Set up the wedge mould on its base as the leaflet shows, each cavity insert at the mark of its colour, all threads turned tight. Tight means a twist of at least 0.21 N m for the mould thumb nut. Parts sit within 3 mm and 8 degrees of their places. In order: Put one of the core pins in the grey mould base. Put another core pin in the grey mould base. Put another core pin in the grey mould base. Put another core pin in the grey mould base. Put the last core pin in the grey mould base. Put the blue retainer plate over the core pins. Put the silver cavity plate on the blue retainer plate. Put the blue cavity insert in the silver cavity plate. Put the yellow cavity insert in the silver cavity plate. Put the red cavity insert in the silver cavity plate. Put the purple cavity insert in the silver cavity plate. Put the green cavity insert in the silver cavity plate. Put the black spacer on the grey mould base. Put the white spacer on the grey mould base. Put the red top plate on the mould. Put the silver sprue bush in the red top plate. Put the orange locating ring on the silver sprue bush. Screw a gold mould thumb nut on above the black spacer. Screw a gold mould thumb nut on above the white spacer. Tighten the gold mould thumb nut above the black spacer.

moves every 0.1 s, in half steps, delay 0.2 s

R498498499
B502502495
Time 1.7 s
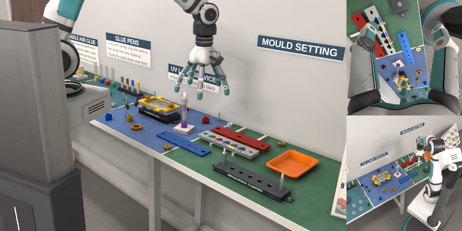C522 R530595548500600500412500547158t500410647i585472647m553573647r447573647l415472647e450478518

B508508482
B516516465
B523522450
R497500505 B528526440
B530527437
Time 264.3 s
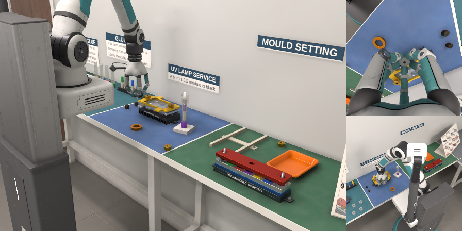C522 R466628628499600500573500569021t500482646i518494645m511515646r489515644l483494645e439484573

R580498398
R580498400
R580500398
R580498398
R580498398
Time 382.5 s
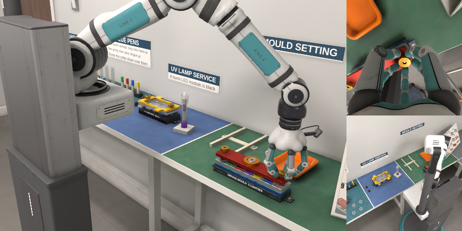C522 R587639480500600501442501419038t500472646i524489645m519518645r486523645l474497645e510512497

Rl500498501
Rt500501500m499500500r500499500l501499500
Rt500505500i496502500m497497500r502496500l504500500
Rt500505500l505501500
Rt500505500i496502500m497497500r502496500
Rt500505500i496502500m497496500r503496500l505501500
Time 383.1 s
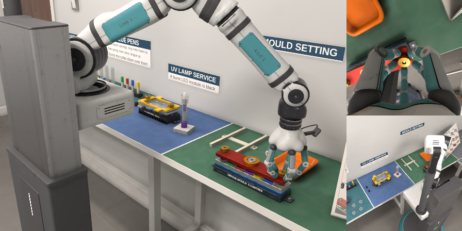C522 R587639480500600501442501418034t500476647i524492646m515521646r485520646l476492647e510512497

Rt500505500i496501500m497496500l505501500
Rt500500499i496501500m497496500r503496500l505501500
Rt500502500i499500500m499500500r501500500l501500500
Rt500507497i493502496m495494496r505494496l508503496
Rt500513494i486505492m491488492r509488492l515505491
Rt500516492i481506489m488484489r511484489l520507488
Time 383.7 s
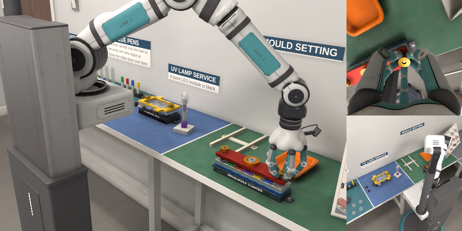C522 R587639480500600501442501419027t500479647i521493647m513518647r487517647l479493648e510512497

Rm489484489l520506488
Rl519505489
Rt500514492i483506490
R498496500500502500500
R498496500500512500500
R496496499500522500500
R498496500500526500500
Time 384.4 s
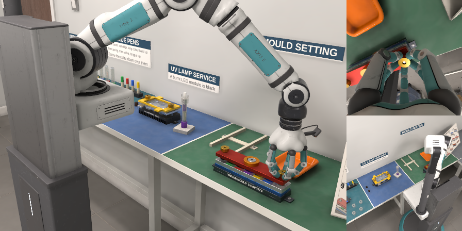C522 R587640480500600501439501421024t500481646i519493646m512516646r489516646l481494646e510512497

R498496500500526500500
R498496500500526500500i483509490m488486490r507483490l519503489
R498496500498524500500
R498496500498514500500i484512490m485488490r505481490l519500490
R498496500500506498500
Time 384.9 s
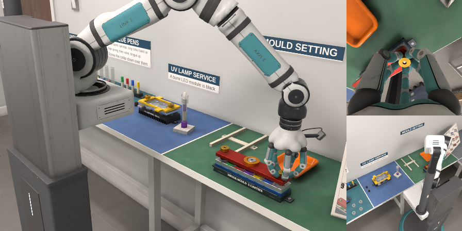C522 R587640481500600501424501435024t500481646i518491646m515514646r491518646l481496646e510512497

Ri485514490m484489490r503480490l519498490
R498496498500502500500
Rm483489490r502479490l520497490
Rt500511495i488511493m489490493r505487493l515498493
Rt500504498i496504498m496497498r501494498l505499498
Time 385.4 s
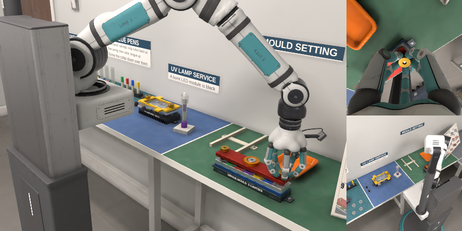C522 R587640480500600501422501438024t500480647i519491646m515514646r492518646l481496646e510512497

Rt500499500i500499500m501500500r500501500l500501500
Rm500501500l499500500
Ri501500500m500501500r499500500
Rt500500499r499500499l500499499
Rt500497499i504500499m502502499r498502499l498499499
Rt500493500i507500500m503506500r495504500l495496500
Ri506500500m502506500r494504500l494495499
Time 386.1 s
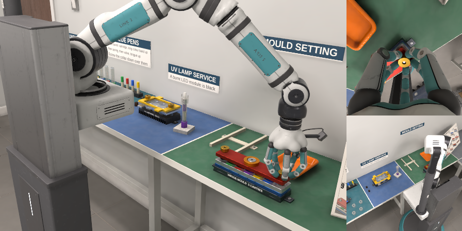C522 R587639480500600501421501439029t500478646i520490646m516516646r490521646l478496646e510512497

R496498501t500496500i504501501m500505501r495501501l496496500
R496494501t500499500
R495480503l500500501
R493466505500496500500l500500501
R481460517500478500500
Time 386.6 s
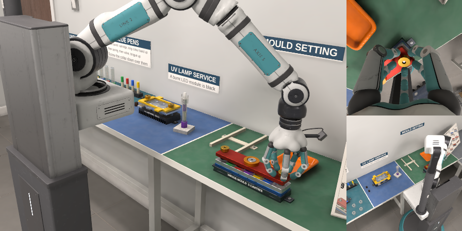C522 R587638480500600501421501439040t500472647i526491647m517522647r484523647l473491646e509511497

R468464531500458500500
R463474536500438500500
R466484533500424500500
R468490531500418500500
R469492529500416500500
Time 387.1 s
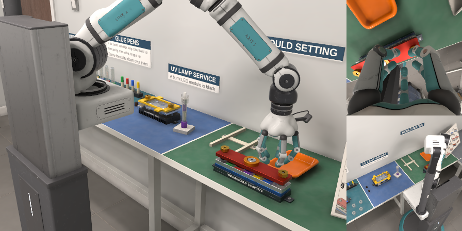C522 R580630488500600501456501410040t500472647i526491647m517522647r484523647l473491647e503502502

R471494527500416500500
R471496525500416502500
R473498526500416502500
R475496526500418500500
R474498524500418500500
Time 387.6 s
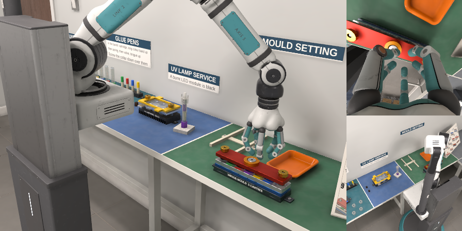C522 R573629495499600500534500406040t500472647i526491647m517522647r484523647l473491647e499497505

R472498524500416500500
R474498524500416500500
R474498524500416500500
R473498526500416500500
R473498526500418500500
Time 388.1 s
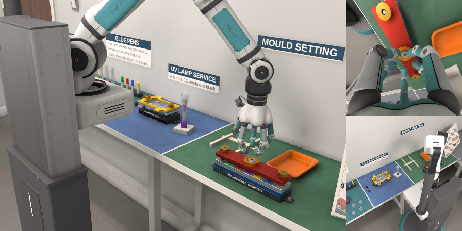C522 R566629502500600500591500459040t500472647i526491647m517522647r484523647l473491647e495493509

R473498526500418500500
R471498525502416500500
R471498527502416500500
R471498529500416500500
R466502533500416500500
